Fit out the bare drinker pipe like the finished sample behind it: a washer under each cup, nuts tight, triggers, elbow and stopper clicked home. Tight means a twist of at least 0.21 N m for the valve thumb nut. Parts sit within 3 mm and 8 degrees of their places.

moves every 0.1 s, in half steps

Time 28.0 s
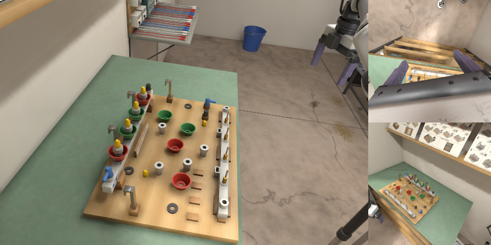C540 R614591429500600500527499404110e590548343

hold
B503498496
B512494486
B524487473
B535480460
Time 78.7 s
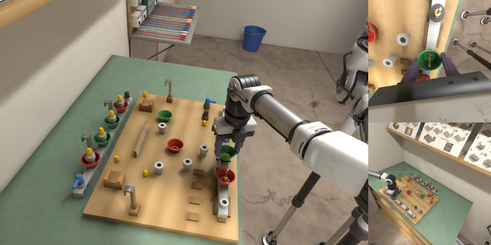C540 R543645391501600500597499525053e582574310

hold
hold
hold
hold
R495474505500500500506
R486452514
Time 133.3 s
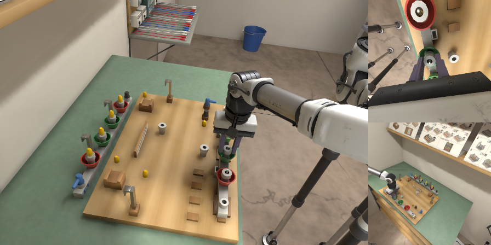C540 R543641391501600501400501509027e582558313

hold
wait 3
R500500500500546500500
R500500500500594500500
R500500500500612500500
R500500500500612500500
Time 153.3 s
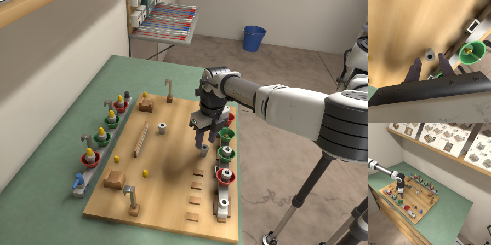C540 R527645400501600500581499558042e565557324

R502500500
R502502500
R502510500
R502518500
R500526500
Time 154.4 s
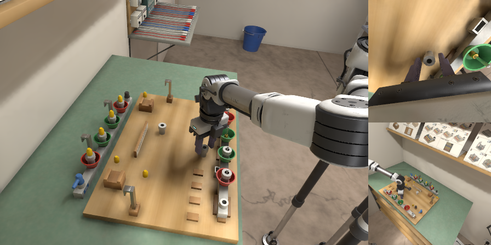C540 R528651400501600500581499558042e563560324

hold
hold
hold
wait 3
R504470502500484500500
R509442505500468500500
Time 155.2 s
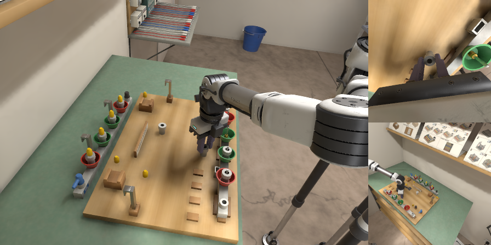C540 R528649401501600500579499561027e564559324

R517436510500446500500
R522448515500428500500e512468503
R524458517500420500500e509496495
R524466517500418500500e504500497
R526472517500418498500e500500500
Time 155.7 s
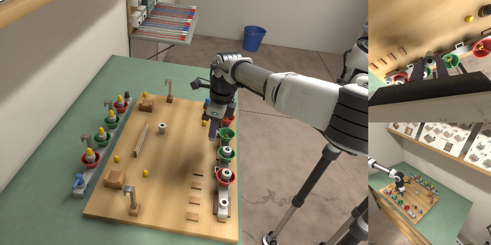C540 R533636404501600500527500596027e567553324

R526474517500418498500e498506498
R526478517500416500500e498500502
R524480517500416500500e499488506
R524480517500418500500e496504503
R526480517500418500500e496502503
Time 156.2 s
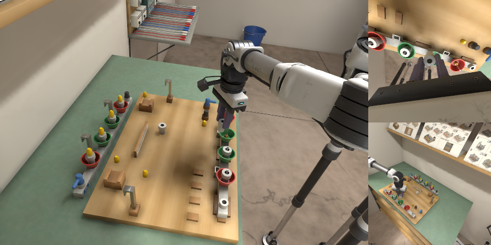C540 R540629409501600500454500589027e566552324

R524484517500416500500e495486507
R524488517500420498500e491502505
R520500515500432498500e488516502
R515510510500450500500
R507508505500472500500
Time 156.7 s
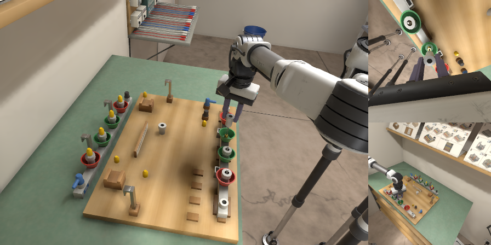C540 R546628413501600500409501543027e564553325

R504502502
hold
hold
R500518500
R500536500
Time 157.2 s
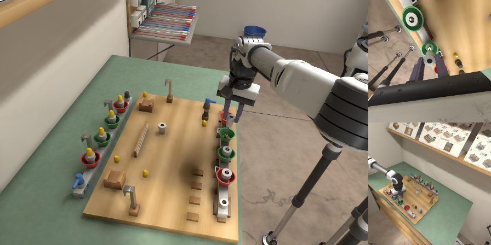C540 R546630413501600500408501539027e564553326

R500546500
R498548500500500502500
R500542500
R500532500500508500500
R500518500500546500500
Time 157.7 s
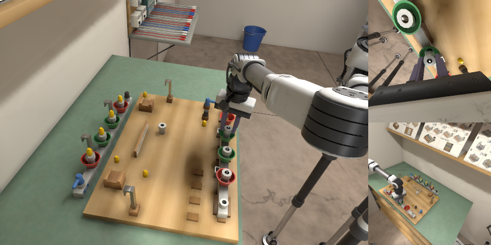C540 R546641413501600500409501541027e561558327

R500506500500588500500
R500504500500608500500
R500504500500614500500
R500504500500614500500e498516498
R500504500500614500500
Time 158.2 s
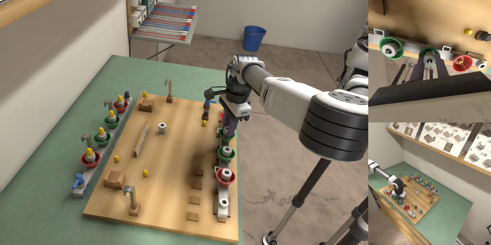C540 R546641413501600500477500597027e560560326

R500504500500614500500
R500504500500616500500
R500504500500616500500
R500504500500614500500
R500504500500614500500
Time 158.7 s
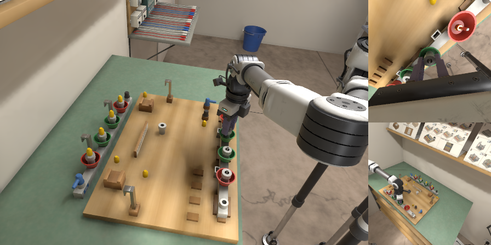C540 R546641413501600500572500569027e560561326

R500504500500614500500
R500504500500614500500e501512494
R500504500500616500500
R500504500500616500500
R500504500500614500500
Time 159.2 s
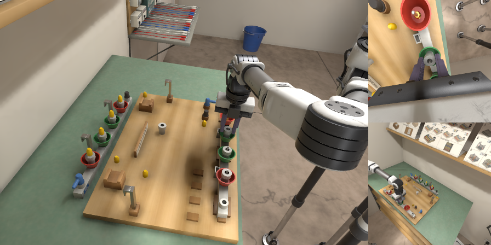C540 R546641413501600500596499472027e560563326

R500504500500614500500
R500504500500614500500e501512496
R500504500500616500500
R500504500500616500500
R500504500500614500500
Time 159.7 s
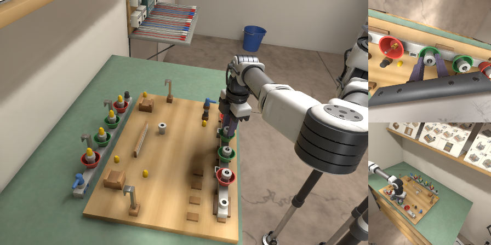C540 R546641413501600500524500403027e560565325

R500504500500614500500
R500504500500614500500
R500504500500608500510e500510498
R500504500500568500509
R500504500500526500500
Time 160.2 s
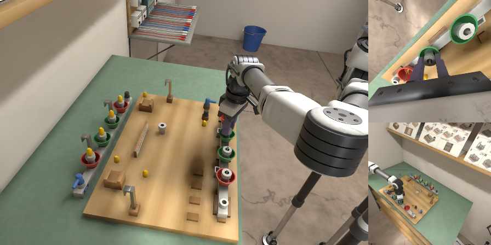C540 R546641413501600500439501421027e560566325

hold
hold
hold
R500500500500492500500
R500500500500454500500
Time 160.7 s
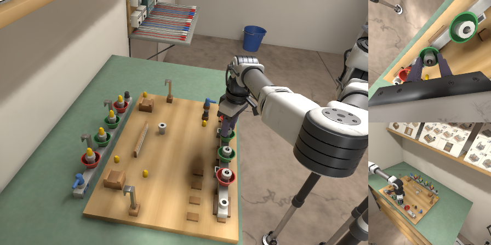C540 R546642413501600500439501421036e560566325

R500500500500412500500
R500500500500392500500
R500500500500388500500
R500500500500386500500
R500500500500386500500
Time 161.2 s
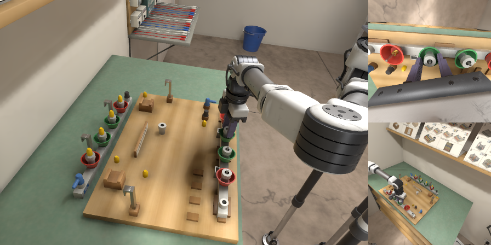C540 R546642413501600500526500404036e560564325

R500500500500386500500
R500498500500386500500e500500498
R500498500502388500500
R500500500502388500500
R500500500500386500500
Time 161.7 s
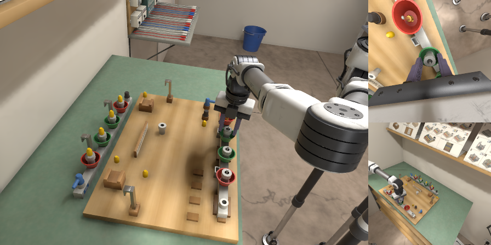C540 R546642413501600500596499474036e560564325

R500500500500386500500
R500500500500386500500
R500500500500386500500
R500500500500388500500
R500500500500388500500
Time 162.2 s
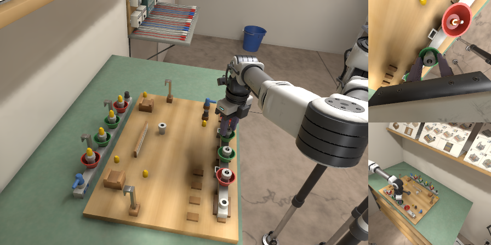C540 R546642413501600500571499570036e560562326

R500500500500386500500
R500500500500386500500e500498500
R500500500500386500500
R500500500500386502500
R500500500500388500500
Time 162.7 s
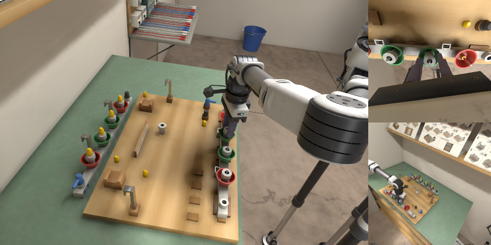C540 R546642413501600500475500597036e560560326

R500498500500388500500
R500498500500386500500
R500500500500394500500
R500500500500432500500
R500500500
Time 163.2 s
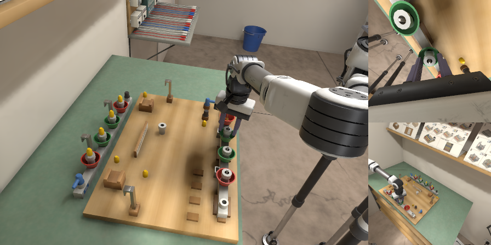C540 R546641413501600500408501540036e560558327

hold
R500500500500500500482
hold
hold
hold
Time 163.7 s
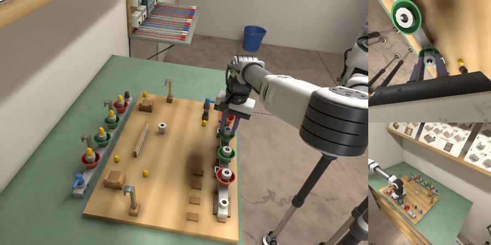C540 R546641413501600500407501538025e560558327

hold
hold
R500500500500548500492
R500500500500594500500e501514496
R500500500500612500500
R500500500500612500500
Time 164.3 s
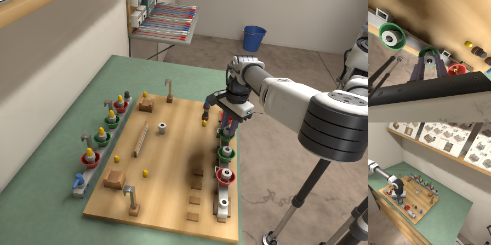C540 R546641413501600500449500586025e560560326

R500500500500614500500
R500500500500614500500
R500502500500614500500
R500502500500612500500
R500502500500612500500e498514500
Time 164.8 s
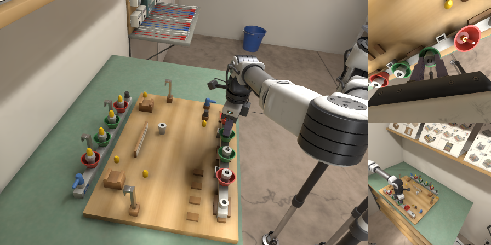C540 R546641413501600500548500588025e560561326

R500502500500614500500
R500502500500614500500
R500502500500614500500
R500502500500614500500
R500502500500614500500
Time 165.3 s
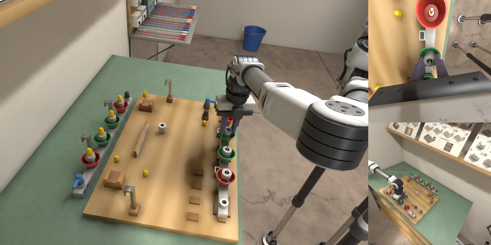C540 R546642413501600500600499502025e560563325

R500502500500614500500e498512502
R500502500500614500500
R500502500500612500500
R500502500500612500500
R500502500500614500500
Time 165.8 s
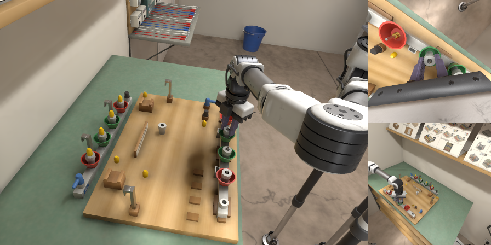C540 R546642413501600500553500415025e560564325

R500502500500614500500e500508498
R500502500500614500500
R500502500500614500500
R500502500500614500500
R500502500500606500511
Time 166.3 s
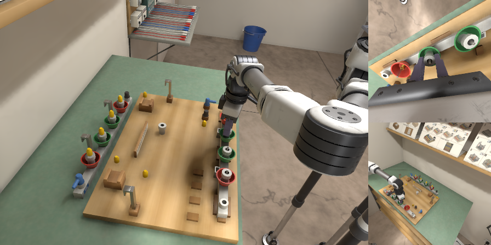C540 R546642413501600500453500412025e560565325

R500502500500566500500
R500500500500524500500
R500500500500504500500
hold
hold
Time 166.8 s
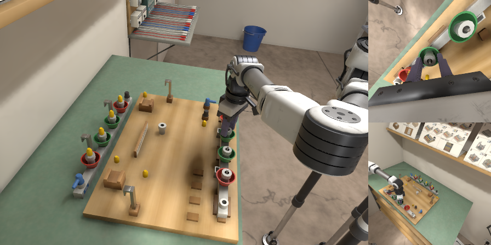C540 R546642413501600500437501423036e560565325

R500500500500492500500
R500500500500454500500
R500500500500412500500e500504498
R500500500500390500500
R500500500500386500500
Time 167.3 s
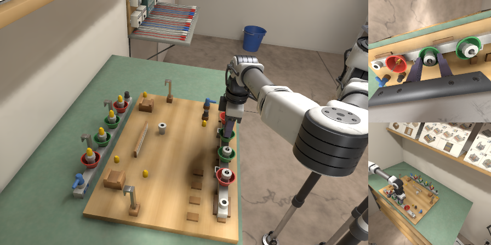C540 R546642413501600500495500400036e560566325

R500500500500386500500
R500500500500388500500
R500500500500388500500
R500500500500386502500
R500500500500386502500
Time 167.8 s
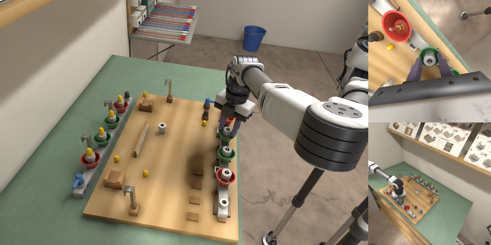C540 R546642413500600499584499446036e560564326

R500500500502386500500
R500500500502386500500e502504498
R500500500500386500500
R500500500500388500500
R500500500500388500500
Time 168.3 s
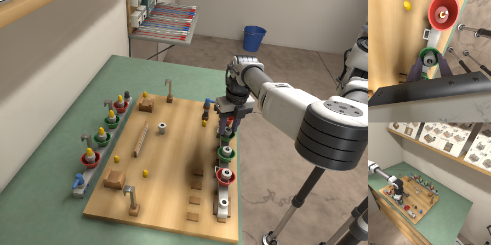C540 R546642413501600500589499545036e560563326

R500500500500386500500
R500500500500386500500
R500500500500386500500
R500500500500386500500
R500500500500388500500
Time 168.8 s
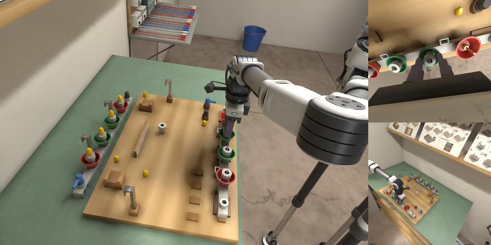C540 R546642413501600500506500600036e560561326

R500500500500388502500e500498500
R500500500500386502500
R500500500500386500500
R500500500500386500500
R500500500500394500500
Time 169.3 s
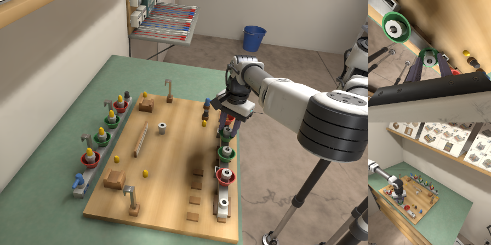C540 R546642413501600500417501556036e560560327

R500500500500434500500
R500500500500476500500
hold
R500500500500500500482
hold
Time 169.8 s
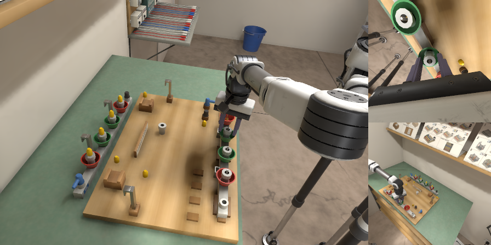C540 R546642413501600500408501538034e560559327

hold
hold
hold
hold
R500500500500546500500
R500500500500594500500
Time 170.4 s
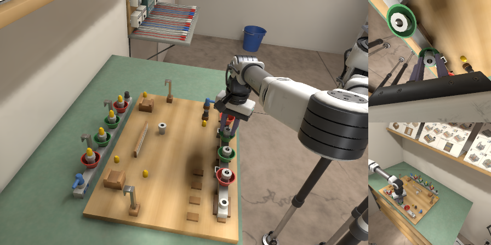C540 R546642413501600500418501558027e560559327

R500502500500612500500
R500502500500612500500
R500500500500614500500e501514496
R500502500500614500500
R500502500500614500500
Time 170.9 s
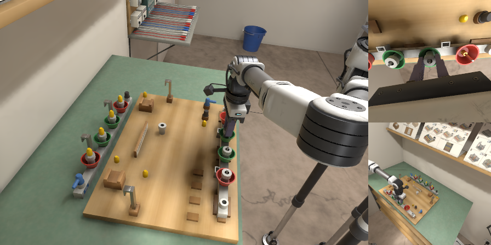C540 R546642413500600500509500600027e560561326

R500502500498614500500
R500502500498614500500
R500502500498612500500
R500502500498612500500e499508496
R500502500498614500500
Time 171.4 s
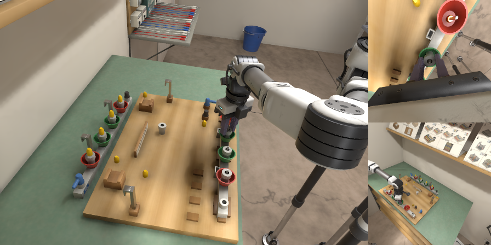C540 R546642413500600500590499543027e560563326

R500502500500614500500
R500502500500614500500
R500502500498614500500e499506496
R500502500498614500500
R500502500500614500500
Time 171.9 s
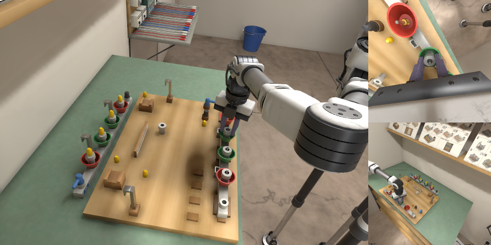C540 R546642413501600500582499443027e560564326

R500502500500614500500
R500502500500612500500
R500502500500612500500e500508498
R500502500500614500500
R500502500500614500500
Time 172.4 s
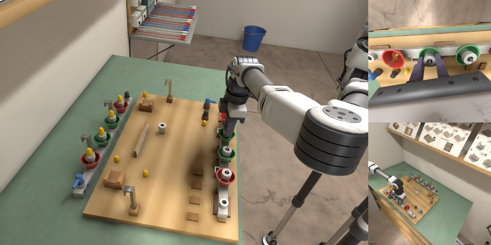C540 R546642413501600500493500400026e560565325

R500502500500614500500
R500502500500606500510
R500502500500566500500
R500500500500526500500
hold
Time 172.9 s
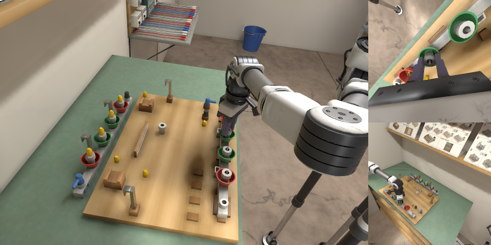C540 R546642413501600500436501423026e560565325

hold
hold
hold
hold
hold
hold
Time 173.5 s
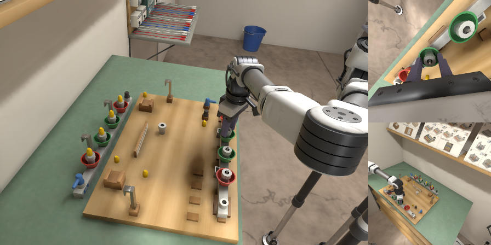C540 R546642413501600500436501423036e560565325

R500500500500492500500e500506498
R500500500500452500500e500506498
R500502500500412500500
R500502500500392500500
R500500500500388500500
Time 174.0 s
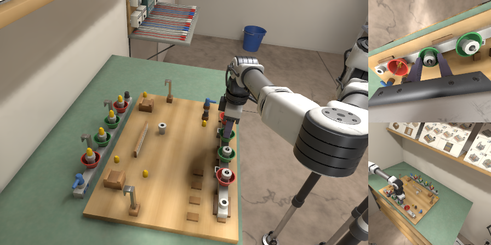C540 R546642413501600500485500401037e560566325

R500498500500386500500
R500500500500386500500
R500500500500386500500
R500500500500386500500
R500500500500386500500
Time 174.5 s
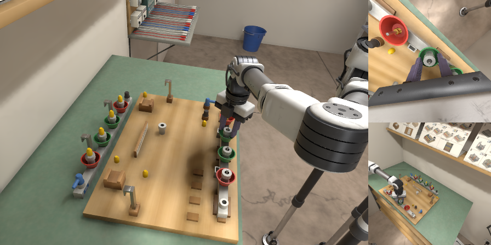C540 R546642413501600500578499437037e560564326

R500500500500386500500e500502498
R500500500500388500500
R500500500502388500500
R500500500500386502500
R500500500500386500500
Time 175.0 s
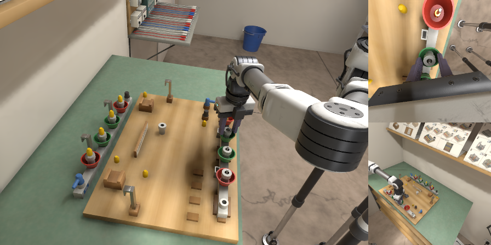C540 R546642413501600500593499536037e560563326

R500500500500388500500
R498500500500386500500
R500500500500386500500
R500500500500386500500e500500500
R500500500500388502500
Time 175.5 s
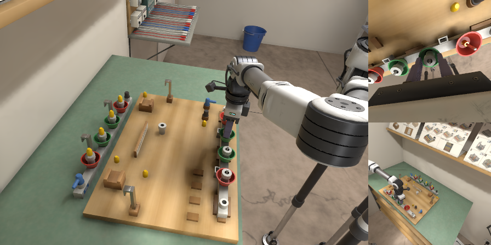C540 R546642413501600500516500599037e560562326

R500500502500388502500
R500500500500386500500
R500500500500386500500
R500500500500386500500
R500500500500394500500
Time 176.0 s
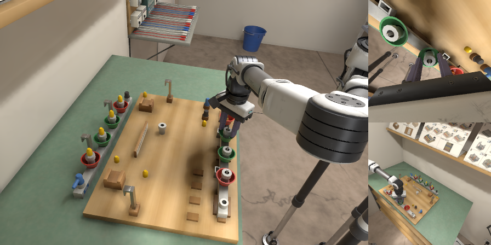C540 R546642413501600500423501564037e560560327

R500500500500434500500
R500500500500476500500
hold
R500500500500500500482
hold
hold
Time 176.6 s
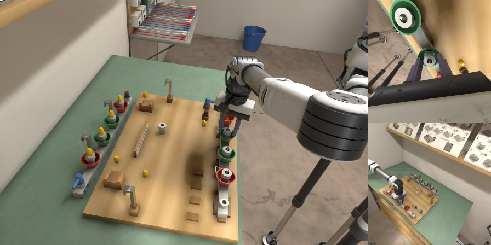C540 R546642413501600500408501538036e560560327

hold
hold
hold
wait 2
R500500500500546500500
R500500500500592500500
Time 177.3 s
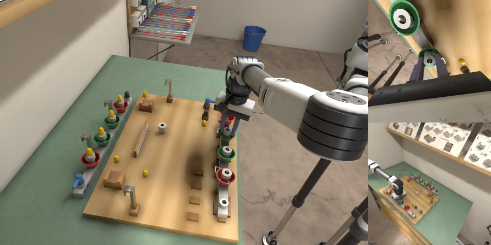C540 R546642413501600500413501549027e560560327

R500500500500612500500e501512496
R500500500500614500500
R500500500500614500500
R500500500500614500500
R500500500500614500500
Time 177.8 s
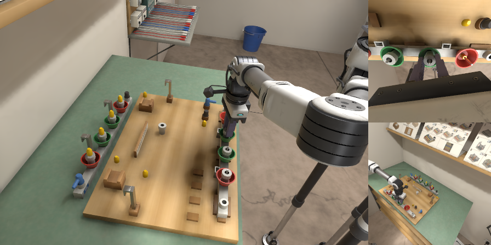C540 R546642413500600500498500600027e560561326

R500500500500612500500e500510498
R500500500498612500500
R500500500498614500500
R500500500500614500500
R500500500500614500500
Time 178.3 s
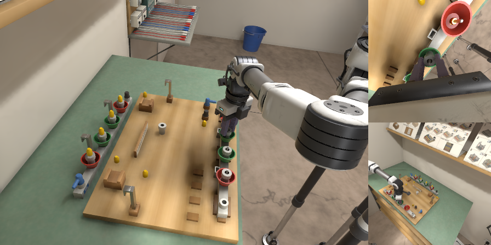C540 R546642413501600500585499552027e560563326

R500500500500614500500e500508498
R500500500500614500500
R500500500500614500500
R500500500500612500500
R500500500500612500500
